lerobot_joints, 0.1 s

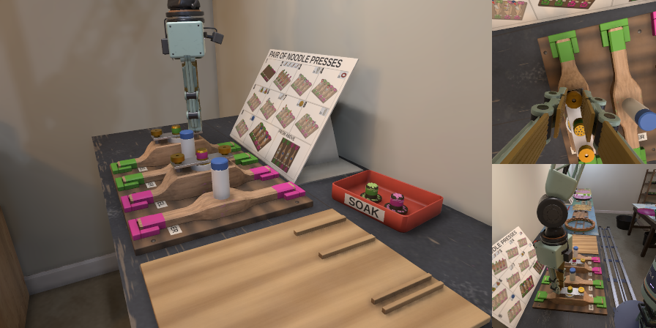R joints -16 37 121 0 22 36, 650 176 97, 0 0 -100, -35 -94 0, 25. Torso joints 146. Camera 398 -697 329, 38 85 -37, 90 -42 -3
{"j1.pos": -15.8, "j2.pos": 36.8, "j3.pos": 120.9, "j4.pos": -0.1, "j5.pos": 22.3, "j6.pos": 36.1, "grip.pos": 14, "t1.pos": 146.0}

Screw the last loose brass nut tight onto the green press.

{"j1.pos": -15.8, "j2.pos": 36.8, "j3.pos": 120.9, "j4.pos": 0.0, "j5.pos": 22.3, "j6.pos": 55.1, "grip.pos": 9, "t1.pos": 146.0}
